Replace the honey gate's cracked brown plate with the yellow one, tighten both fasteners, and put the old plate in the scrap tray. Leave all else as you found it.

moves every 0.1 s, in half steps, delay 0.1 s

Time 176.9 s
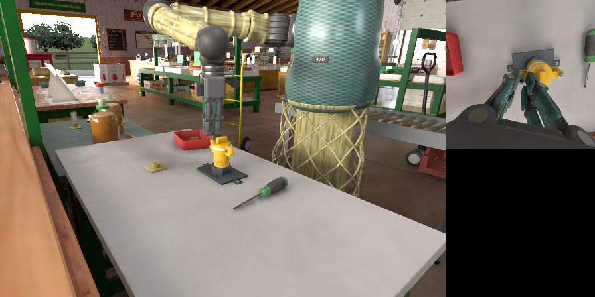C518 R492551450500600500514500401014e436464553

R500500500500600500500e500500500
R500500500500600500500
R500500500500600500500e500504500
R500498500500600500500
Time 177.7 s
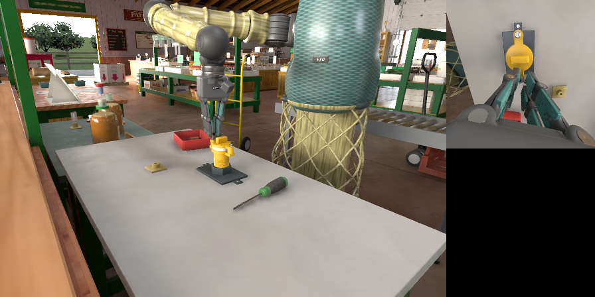C518 R492551450500600499402500479014e436465553

R501500502500602500500e500502500
R502498499500600500500
R502500499499600498500e500502500
R502500499499600498500e500504500
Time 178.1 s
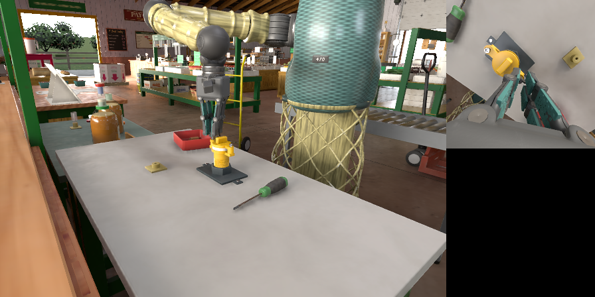C518 R492551450499600500414500552014e436464553

R500500500500600500500
R500500500500600500500e500500500
R500500500499600498500
R500500500499602498500e499504503
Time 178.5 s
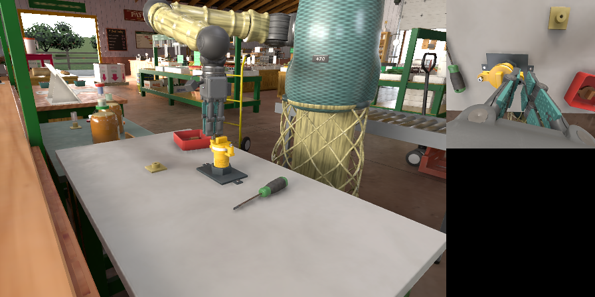C518 R492551450499600500472500596014e436464553

R500498500502600499500
R502490499e501500497
R502478499500490500500e498494505
R501478502498440501500e498494508
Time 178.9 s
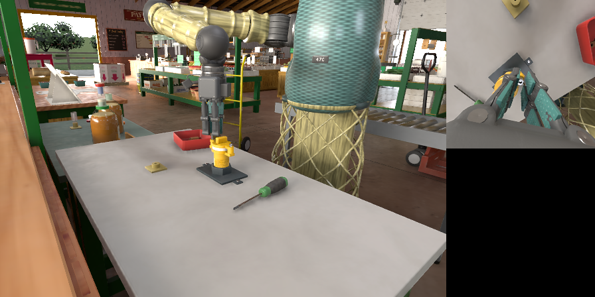C518 R492550450500600500534500594014e436464553

R501488502498412501500e498498505
R502498499500400500500
R501502497501396502500e501500497
R499498498501396502500
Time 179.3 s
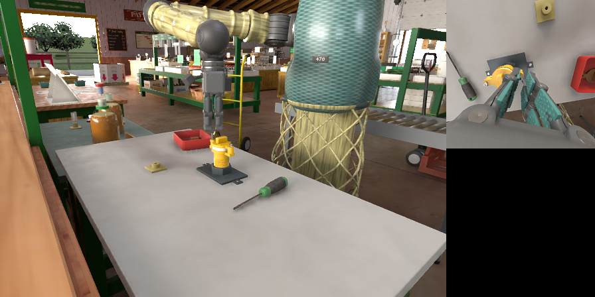C518 R492548450500600500477501597014e436463554

R501498502501396502500e501504497
R503498501500398500500
R502502499500396500500e500504500
R499500498500398500500
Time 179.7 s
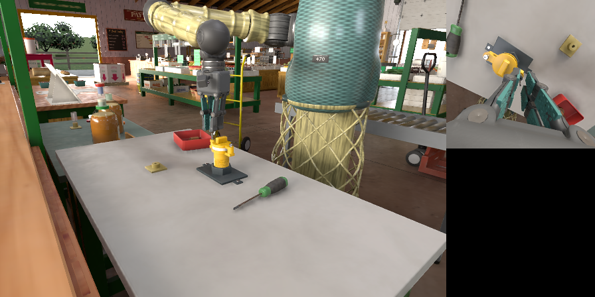C518 R492548450500600500416500554014e436463553

R500500500500396500500e500504500
R503496501498396501500
R503500501498396501500e500504500
R500498500501398502500e501506497
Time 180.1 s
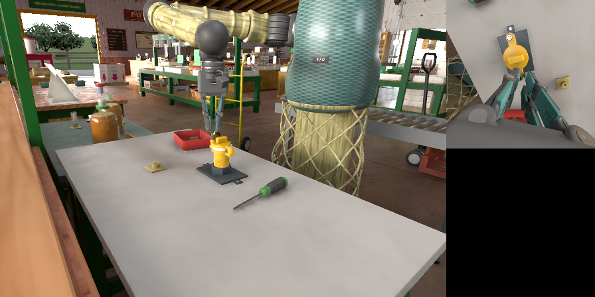C518 R492548450500600500402500479014e436463554

R500500500501398502500
R502500499500398500500e500500500
R502500499500396500500e497504504
R500500500500398500500
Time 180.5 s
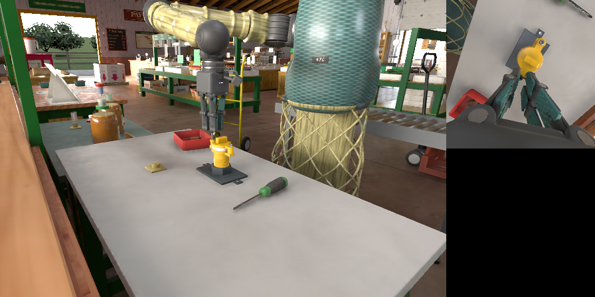C518 R492548450500600500444500417014e436464554

R500500500500396500500e500500500
R503500501498396501500e499506503
R503498501498396501500
R500498500501398502500e501500497
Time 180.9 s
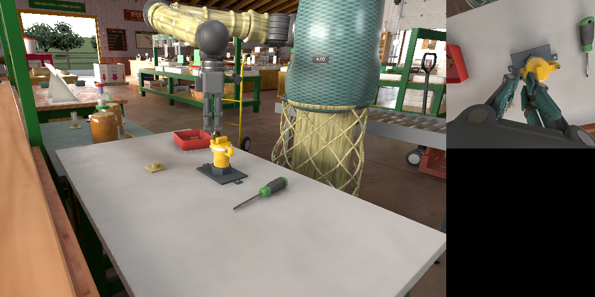C518 R492548450500600500518500402014e436464554

R500498500501398502500
R502500499500398500500e500502500
R502500499500396500500e497508504
R500508500500418500500
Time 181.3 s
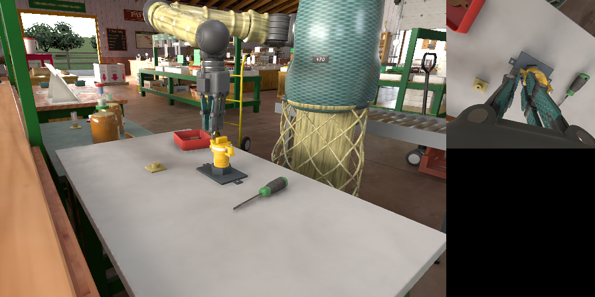C518 R492547450500600500581500442014e436464554

R500522500500452500500
R502522499500478500500
hold
R501500502
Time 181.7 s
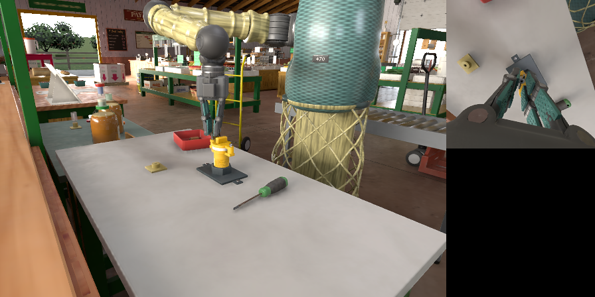C518 R492551450500600500598500480014e436466553

R501498502500500500500
hold
hold
R502500499500528500500
